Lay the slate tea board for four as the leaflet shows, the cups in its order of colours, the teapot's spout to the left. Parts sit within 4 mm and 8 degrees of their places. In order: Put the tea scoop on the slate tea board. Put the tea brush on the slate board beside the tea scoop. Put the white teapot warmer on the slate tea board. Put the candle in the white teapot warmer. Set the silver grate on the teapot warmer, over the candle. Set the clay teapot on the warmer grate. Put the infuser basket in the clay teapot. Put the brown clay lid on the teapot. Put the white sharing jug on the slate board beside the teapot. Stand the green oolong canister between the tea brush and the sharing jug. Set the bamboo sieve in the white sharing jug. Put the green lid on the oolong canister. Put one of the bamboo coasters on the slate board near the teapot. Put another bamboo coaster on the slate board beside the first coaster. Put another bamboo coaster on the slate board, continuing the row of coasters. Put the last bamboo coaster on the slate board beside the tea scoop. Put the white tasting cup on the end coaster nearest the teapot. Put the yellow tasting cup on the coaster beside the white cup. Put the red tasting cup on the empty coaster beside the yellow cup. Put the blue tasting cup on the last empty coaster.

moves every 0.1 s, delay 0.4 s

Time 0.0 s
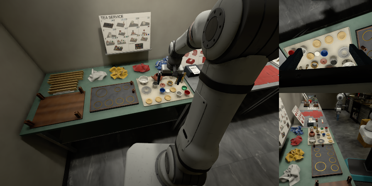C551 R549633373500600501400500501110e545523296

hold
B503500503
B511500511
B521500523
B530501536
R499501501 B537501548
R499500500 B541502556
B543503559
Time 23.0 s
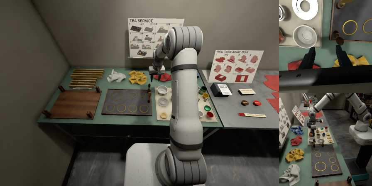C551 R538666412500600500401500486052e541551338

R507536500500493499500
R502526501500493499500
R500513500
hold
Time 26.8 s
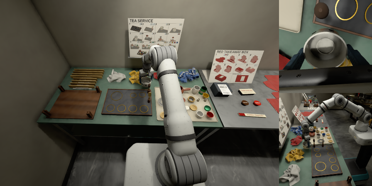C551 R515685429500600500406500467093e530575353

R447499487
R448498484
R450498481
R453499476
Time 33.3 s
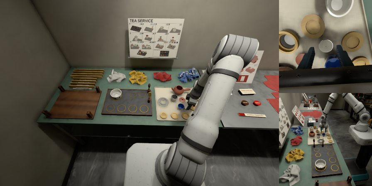C551 R601696372500600500464500407051e580556333

R500502500
R499510500
R499518500501501500500
R499516500
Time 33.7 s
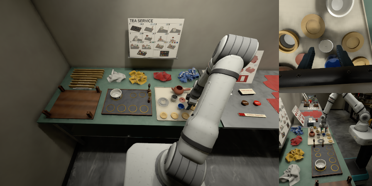C551 R601696372500600500465500406051e580556333

R500509499
hold
hold
R500500500500500500477
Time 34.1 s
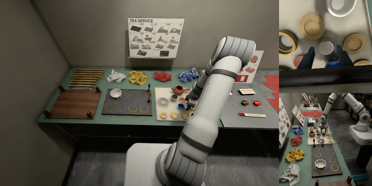C551 R601700372500600500465500406051e581558335

hold
hold
hold
hold
hold
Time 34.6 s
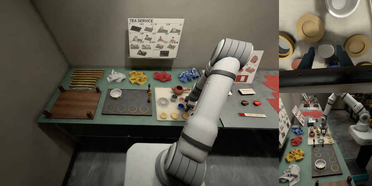C551 R601702372500600501464501407051e582560336

hold
hold
R500487500
R499472500
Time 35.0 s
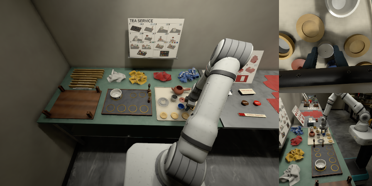C551 R601702372500600501464501407036e582560336

R498458500
R496450501
R493446502
R489446502499500500500
R484448503
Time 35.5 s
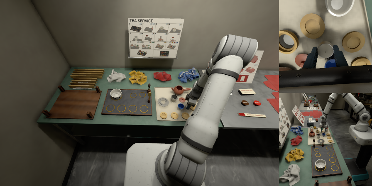C551 R600694372500600501464501407036e580556334

R477451505
R468458507
R460467508
R453480510
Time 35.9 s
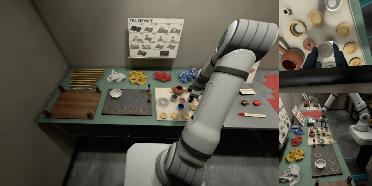C551 R597671373501600501464501407036e572541322

R448491511
R447500511
R447506511
R447510511
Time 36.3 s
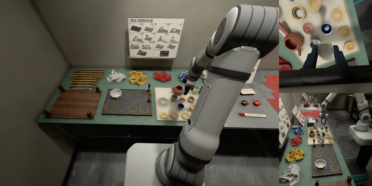C551 R584655375501600501464501407036e561532313

R447511511
R446511511
R447512511
R447512511
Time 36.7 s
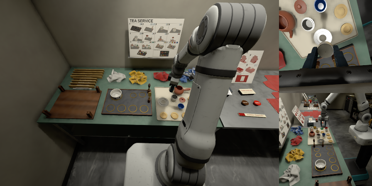C551 R561654380501600500464500407036e551531314

R447512511
R447511511
R447511511
R447511511
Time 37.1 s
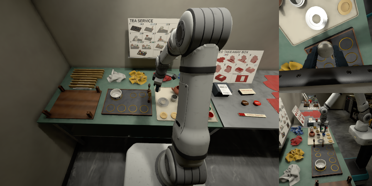C551 R534660385501600500464500407036e541534319

R447512511500500500500
R447512511
R447512511
R448512511
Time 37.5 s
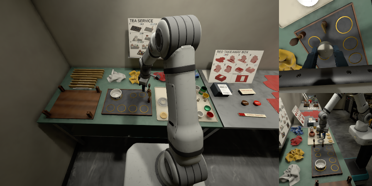C551 R514664389501600500464500407036e529540325

R448513511
R448515511
R449518510
R452523509
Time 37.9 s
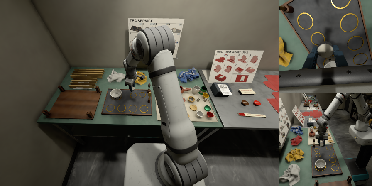C551 R487670394501600500464500407036e516548330

R458526509
R472526506
R486523503
R496513501
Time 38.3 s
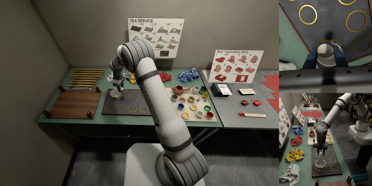C551 R465677398501600500464500407036e503560335

hold
hold
hold
R500500500
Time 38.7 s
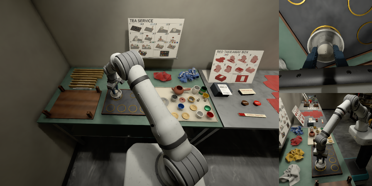C551 R454688400501600500464500407036e494573338

R500504500
R500511499
R500516499
R500518500
R500515500
